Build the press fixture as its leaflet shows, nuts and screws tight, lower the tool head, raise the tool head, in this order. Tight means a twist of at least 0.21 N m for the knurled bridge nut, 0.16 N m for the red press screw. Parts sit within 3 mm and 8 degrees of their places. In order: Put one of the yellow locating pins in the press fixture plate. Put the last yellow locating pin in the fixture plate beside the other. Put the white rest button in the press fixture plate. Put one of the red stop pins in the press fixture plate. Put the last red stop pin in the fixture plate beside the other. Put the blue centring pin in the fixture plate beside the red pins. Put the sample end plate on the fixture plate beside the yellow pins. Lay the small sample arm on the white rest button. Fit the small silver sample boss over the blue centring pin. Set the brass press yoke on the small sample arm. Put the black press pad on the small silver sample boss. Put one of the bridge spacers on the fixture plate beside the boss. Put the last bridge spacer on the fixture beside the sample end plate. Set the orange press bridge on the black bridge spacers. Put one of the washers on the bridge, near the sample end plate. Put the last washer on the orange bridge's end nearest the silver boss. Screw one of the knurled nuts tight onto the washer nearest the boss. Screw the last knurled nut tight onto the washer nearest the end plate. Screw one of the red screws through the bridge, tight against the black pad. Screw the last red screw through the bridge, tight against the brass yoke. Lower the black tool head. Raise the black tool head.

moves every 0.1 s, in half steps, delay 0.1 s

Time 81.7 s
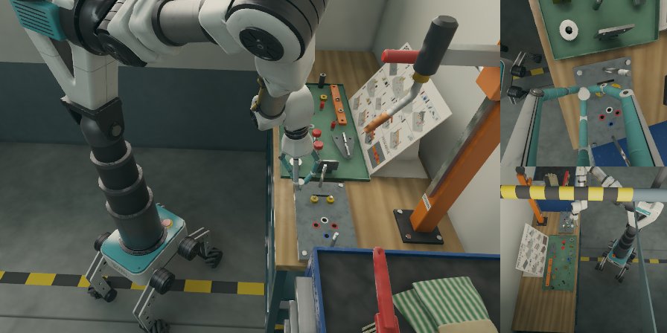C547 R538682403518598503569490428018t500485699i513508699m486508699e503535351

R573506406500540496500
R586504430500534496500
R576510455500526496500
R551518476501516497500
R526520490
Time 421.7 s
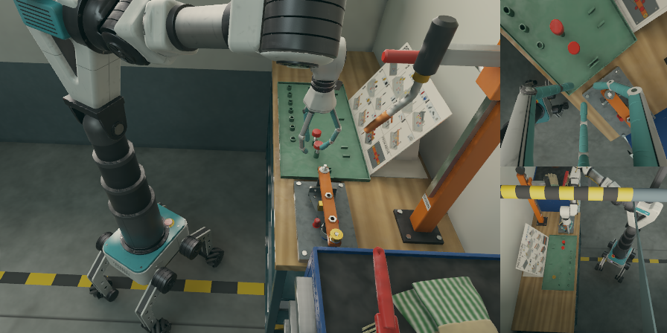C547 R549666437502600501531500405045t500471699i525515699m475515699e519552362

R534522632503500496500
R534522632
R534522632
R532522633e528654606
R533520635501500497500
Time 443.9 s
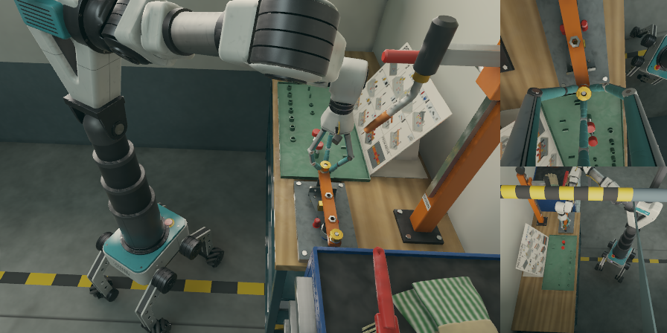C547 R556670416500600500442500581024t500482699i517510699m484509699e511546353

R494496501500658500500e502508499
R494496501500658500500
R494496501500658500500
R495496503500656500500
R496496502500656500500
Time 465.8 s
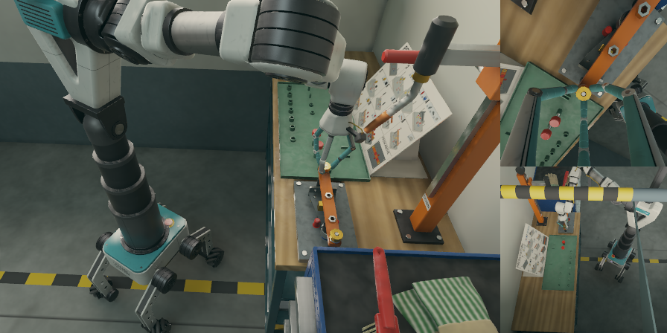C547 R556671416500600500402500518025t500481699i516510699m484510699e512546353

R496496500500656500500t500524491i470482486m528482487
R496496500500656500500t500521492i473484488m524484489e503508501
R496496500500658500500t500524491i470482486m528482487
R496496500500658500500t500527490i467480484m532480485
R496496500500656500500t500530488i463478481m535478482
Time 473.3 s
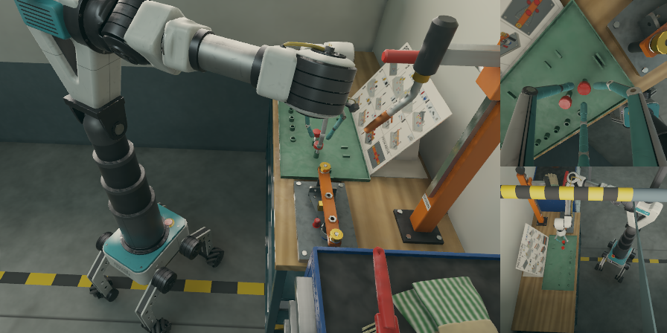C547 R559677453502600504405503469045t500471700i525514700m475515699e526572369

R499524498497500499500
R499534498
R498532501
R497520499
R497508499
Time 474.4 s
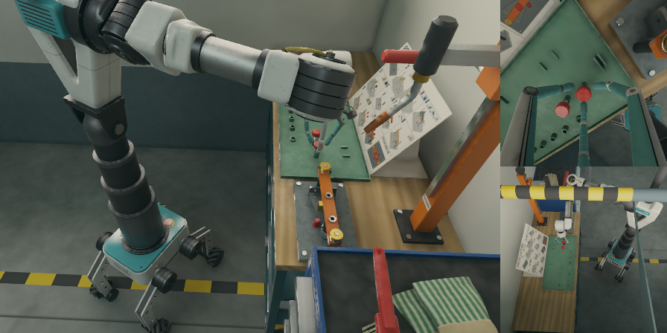C547 R559684453502600503405503469037t500476700i521512700m478513700e527575371

Rt500506500i495497500m505497500
Rt500506500i495497500m506497500
Rt500506500i495497500m505497500
Rt500506498i492496497m508496497
Rt500517493i478487490m522487490
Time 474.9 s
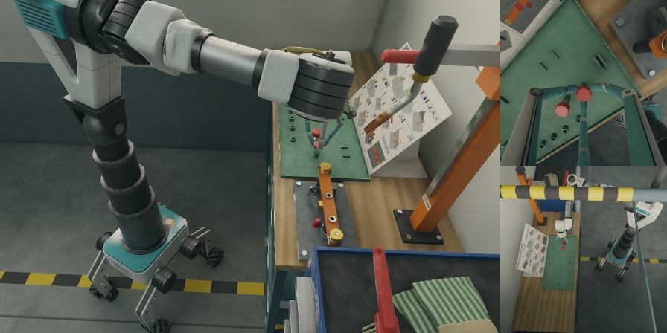C547 R559684453502600503405503469028t500481700i518510700m482511700e527575371

Rt500527488i465480483m535480483
Rt500530488i462478481m538478481
hold
Rt500528489m537477481
R498486501
R497468499
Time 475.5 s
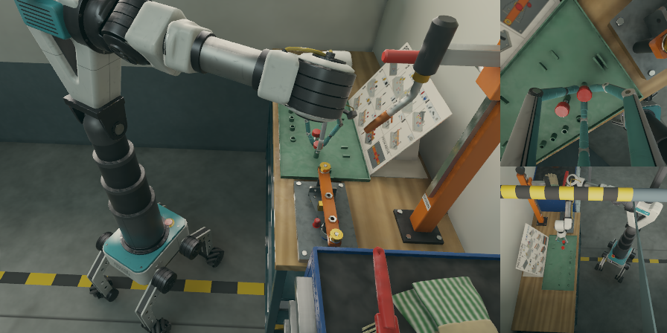C547 R559684453502600503405502469024t500483698i516510699m483511699e527575371

R492446488500502500500
R481430465500506500500
R466428434500508500500e465414446
R450436404500512500500e448394432
R441446386500514500500e434386425
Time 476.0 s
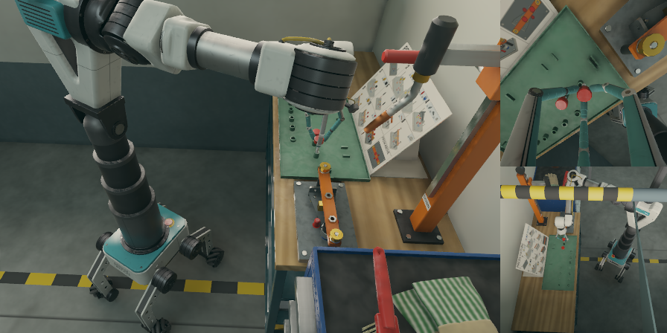C547 R556673446502600503404503472024t500483698i516510699m483511699e522562363

R438452374501516502500e422382429
R445456369501516502500e413386433
R453460363501516502500
R463464362500516500500
R473466360498516501500
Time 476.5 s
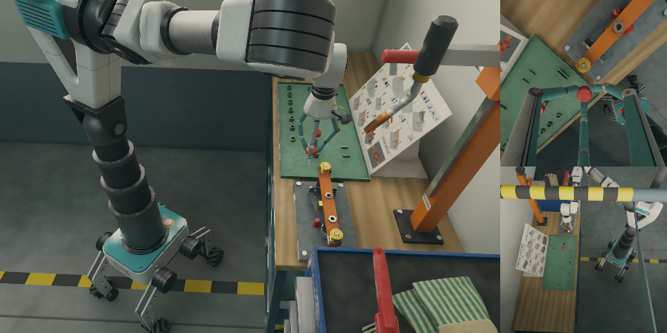C547 R545664420502600503402503483024t500483698i516510699m483511699e504538349

R483470357498516501500
R487472356498516501500e411444462
R496474356498516501500e417460466
R508474359498518501500
R529480374500516500500t500527490i462479481
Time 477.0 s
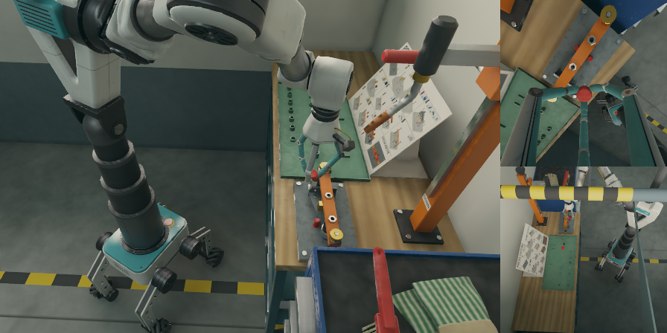C547 R543659391503600502400503494024t500483698i516510699m483511699e485526342

R551486398500516500500
R561494427500512500500
R553500453498508501500
R536502474
R517504490
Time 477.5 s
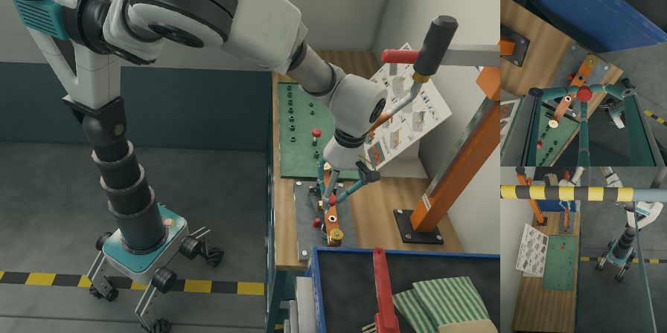C547 R552657372502600503400502503024t500483698i516510699m483511699e484528340

hold
R500502500
hold
hold
hold
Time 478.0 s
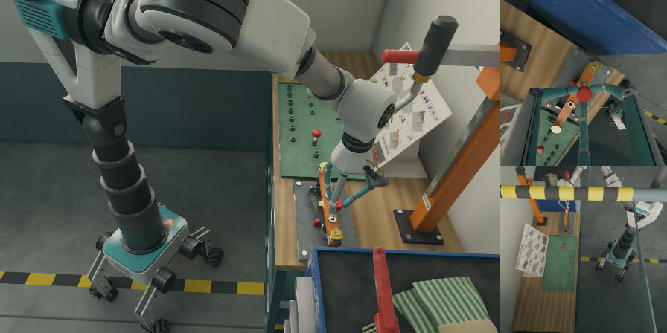C547 R554658371502600502400502503024t500483698i516510699m483511699e485528340

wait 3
R497498504
hold
hold
R499496503
hold
hold
Re505518491
Re496534478
Re491550467
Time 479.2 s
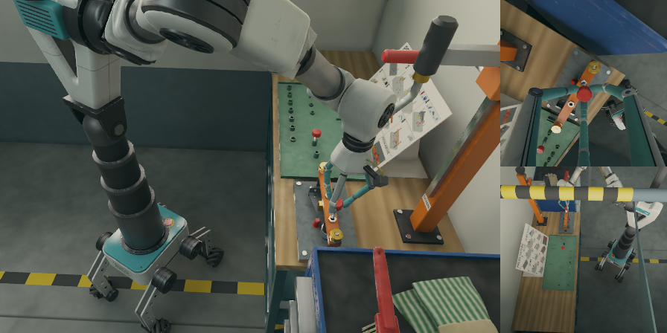C547 R554658372502600502400502503024t500483698i516510699m483511699e484530339

Re486560462
Rt500526490i462478480m538477480e486564462
Re485568463
Re486568467
hold
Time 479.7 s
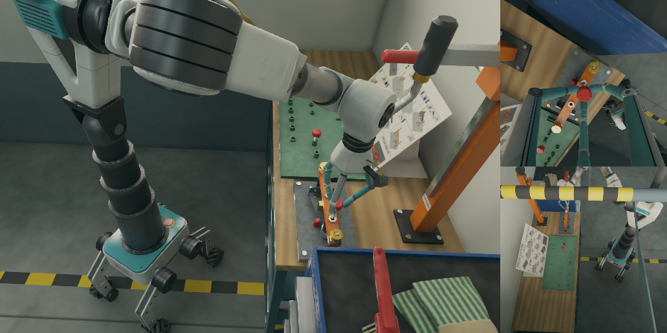C547 R554658372503600502400502503024t500483698i516510699m483511699e480541331

Re498534487
R497498504500502500500
hold
hold
hold
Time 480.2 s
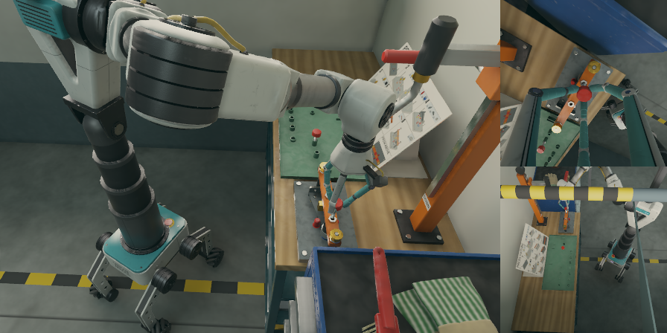C547 R554658372502600502400502504024t500483698i516510699m483511699e479545329

R503500501498500505500
R505502502497500508500
R506506504
R504508503
R501508502
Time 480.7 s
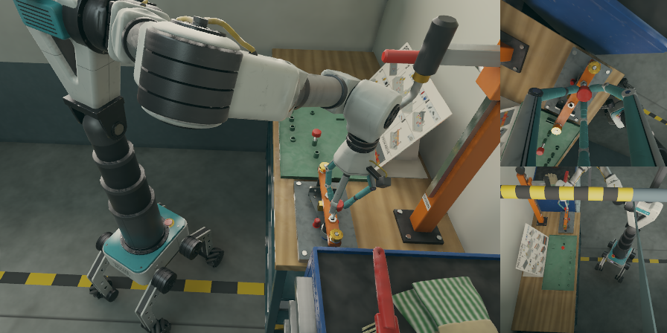C547 R555659372499600501400499504024t500483698i516510699m483511699e482546330

R498506501
R498504501
hold
hold
hold
R498514501
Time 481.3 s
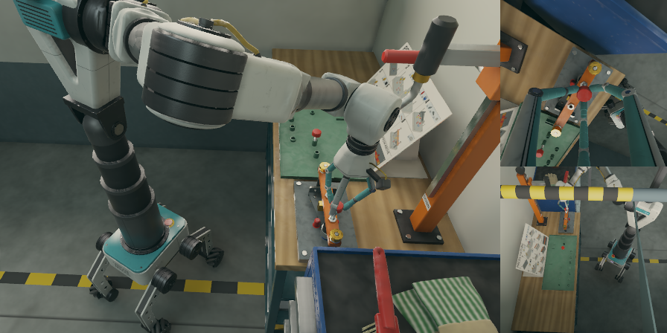C547 R555661372499600501400499504024t500483698i516510699m483511699e482546331

R498528501
R498538501
R498536501
R496524502
Rt500525491i461479480
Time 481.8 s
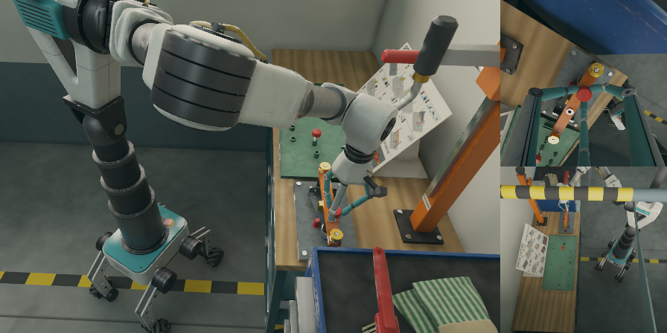C547 R555667372499600501400499504024t500483698i516510699m483510699e485548332

hold
R498500501
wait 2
R498500501500522500500
R498500501498548501500
R498500501498586501500e508506503
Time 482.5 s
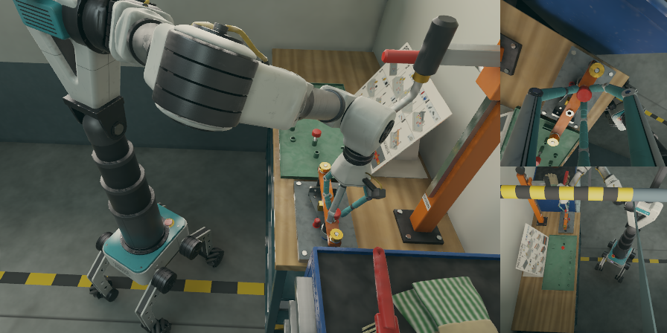C547 R555668372499600501400499510024t500483698i516510699m483510699e485547332

R498500501498614501500
R497500499498634501500
R496500500498644501500e510498506
R496500502498648501500
R496500502498648501500
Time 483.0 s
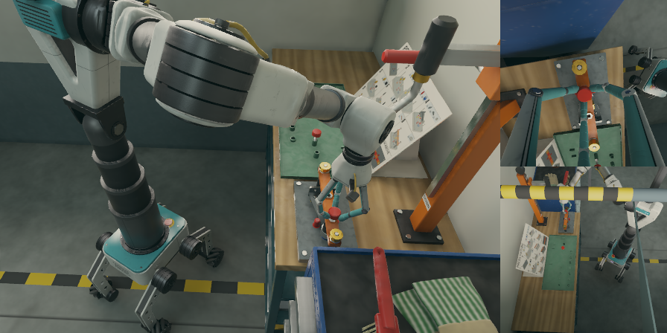C547 R555668371499600501440499580024t500483698i516510699m483511699e486546332

R496500502498648501500e510498506
R496500502498648501500
R498500501498648501500e509502505
R498500501498648501500
R498500501498648501500
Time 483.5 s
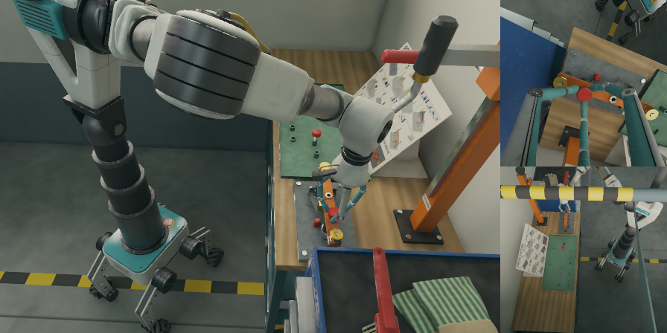C547 R554668372499600501540500592024t500483698i517510699m483511699e486544333

R498500501498648501500e512498507
R499500503498646501500
R498500501497646499500e509500505
R498500501497648499500i460481479
R498500501499648498500
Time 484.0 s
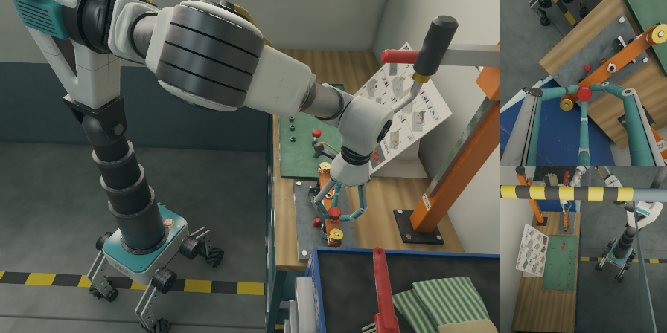C547 R554668372499600500599501512024t500483698i517509699m484511699e487543334

R498500501500648500500e510498506
R500500500500648500500
R500500500500648500500
R500500500500648500500e513498509
R500500500500648500500
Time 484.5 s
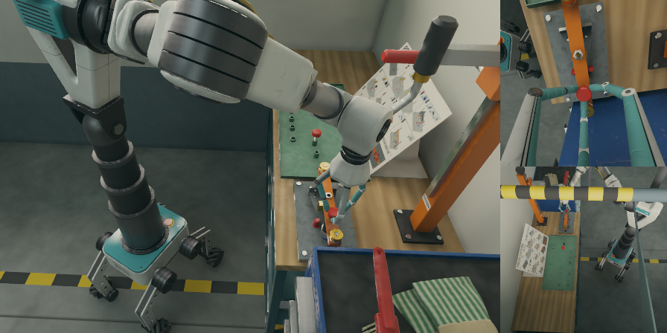C547 R554668372500600501560501420024t500483699i517509699m484510699e488540336

R500500500500646500500m536476480e510500506
R500498500497646499500
R498498501497640499500
R498498501499602498500e510502506
R498498501500556500500
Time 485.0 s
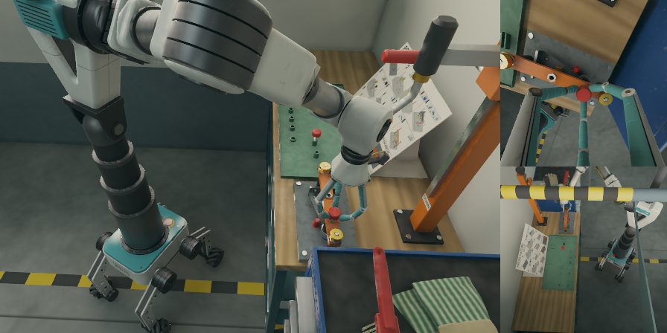C547 R555668372500600500464500407024t500482699i516509699m483509699e489538337

hold
R498498501500506500500
hold
hold
hold
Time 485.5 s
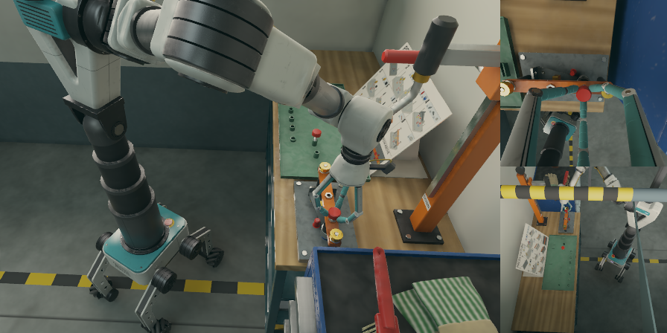C547 R555668372500600500450500414024t500482699i516509699m483509699e489539337

R498500501500496500500t500513496i479490492m520488492
R498500501500490500500t500501500i500500501m500500501
R498500501500470500500t500499500i501500500m499500500
R496500502500446500500t500499500i501501500m499501500
R496500502500410500500t500498499i501500499m499501499
R498498501500380500500t500498500i502501500m499502500e501516493
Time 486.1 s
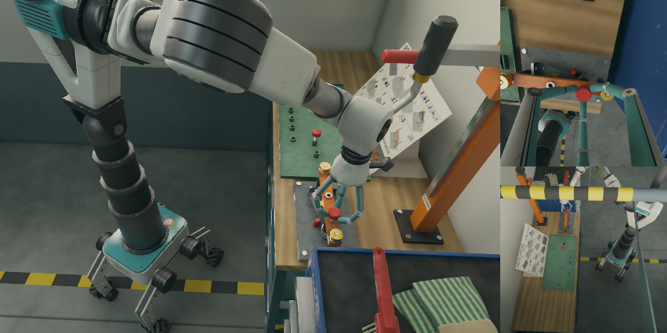C547 R555668372500600500468500405030t500479699i518511699m480510699e489539337

R498496501500360500500t500494500i505502500m496503500
R498496501500350500500m497502500
R498496501500348500500e502516495
R498498501500348500500
R498498501500348500500
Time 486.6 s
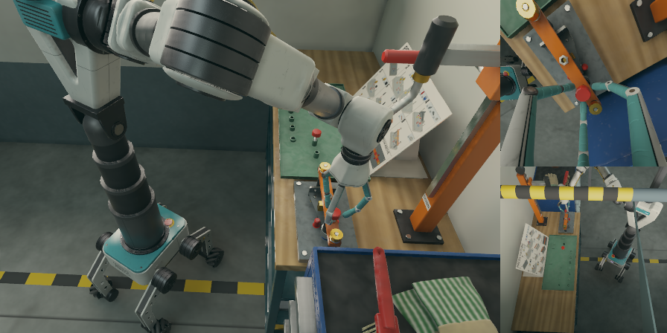C547 R555668372500600500562500422040t500473699i523513699m477513699e488541335

R498498501500348500500e502516495
R498496501500348500500
R496496502500348500500
R498496501500348500500e502514495
R498498501500348500500
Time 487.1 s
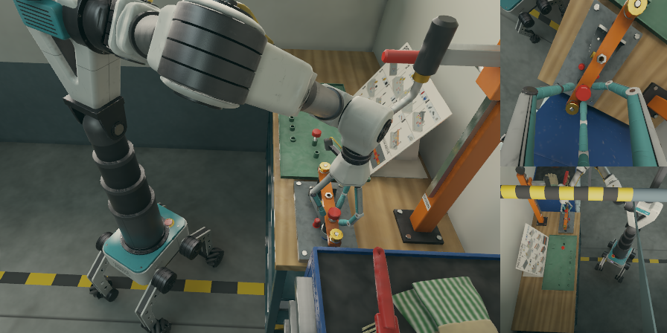C547 R555668372500600500598500518041t500473699i523513699m477513699e487543334

R498498501500348500500
R498498501500348500500e503514496
R496496502500348500500
R496496502500348500500
R498496501500346500500e503514496
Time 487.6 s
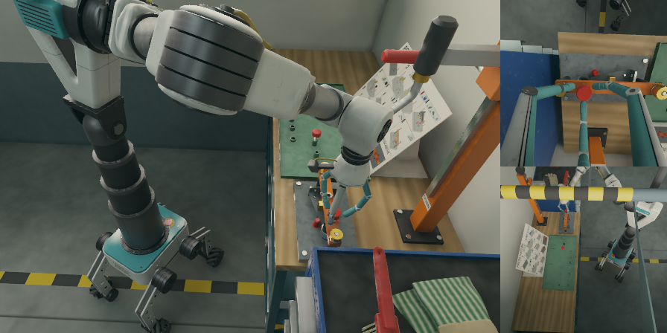C547 R555668372500600500530500595041t500473699i523513699m477513699e486544333

R499498503499346498500
R498498501499348498500
R498498501500348500500e504514498
R498496501500348500500
R498496501500348500500
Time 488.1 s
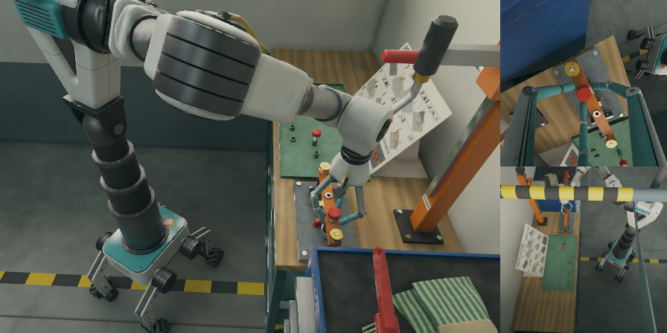C547 R555668372500600500430500571041t500473699i523513699m477513699e486546333

R498496501500348500500e504512498
R496498502500348500500
R498498501500348500500
R498498501499356498500e504512498
R498498501499396498500
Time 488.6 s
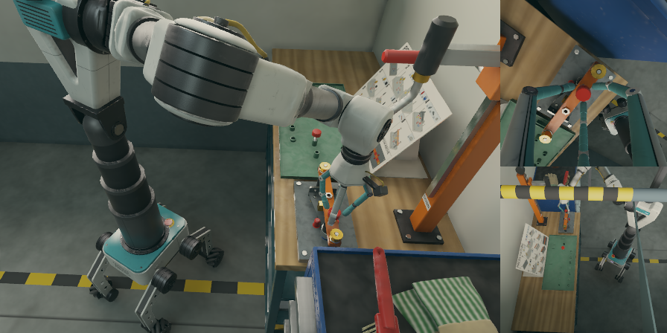C547 R555668372500600500404500471041t500473699i523513699m477513699e485546332

R496496502500442500500
hold
R499498503
hold
R499498503
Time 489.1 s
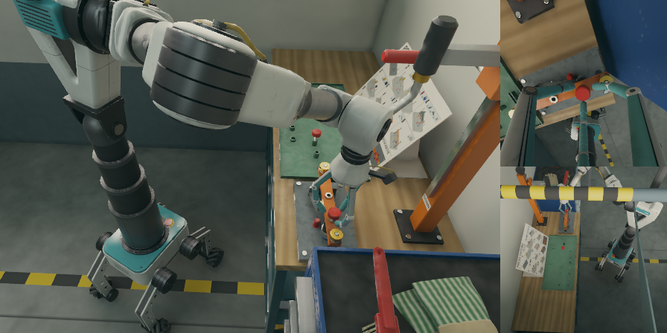C547 R555668372500600500420500440041t500473699i523513699m477513699e485547332

Rt500504500i496498500m504498500
hold
R498498501499502498500i496498500
R498498501499506498500t500503500i496498500m503498500
R498498501500510500500t500503500i496498500m503498500
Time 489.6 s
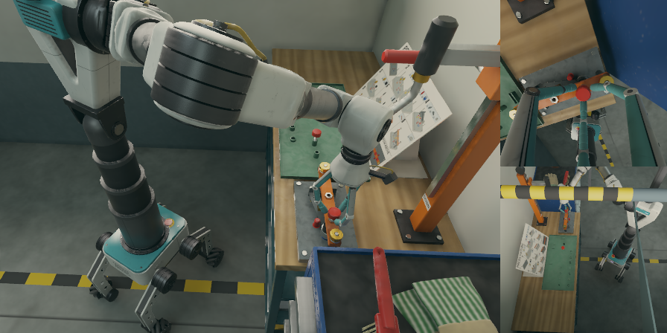C547 R555668372500600500420500441031t500478699i518511699m480511699e485547332

R498498501500514500500t500503500i496498500m499501500
R499498503500540500500t500499500i500499500m501500500
R499498503500582500500t500510497i487492495m514492495
R497498504500622500500t500519493i476486489m526485490e508504503
R498496501500644500500t500517494i477488490m522486491
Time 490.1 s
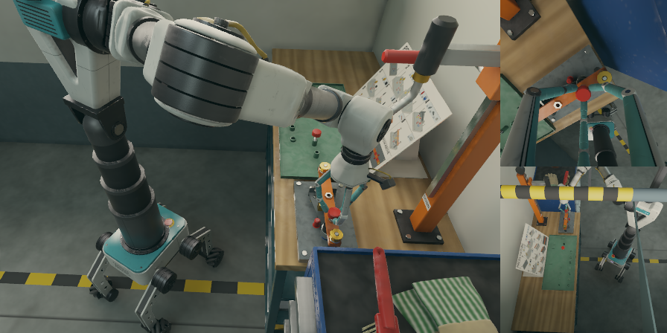C547 R555668372500600500403500476026t500481698i517508699m483511699e485546332

R498496501500652500500t500518494i473487489m524484490
R498496501500656500500t500519494i471486488m525482489e509500505
R498496501500656500500t500518495i473488489m524483490
R499496503500656500500e509502505
R499496503499656498500t500520493i469486487m527481488
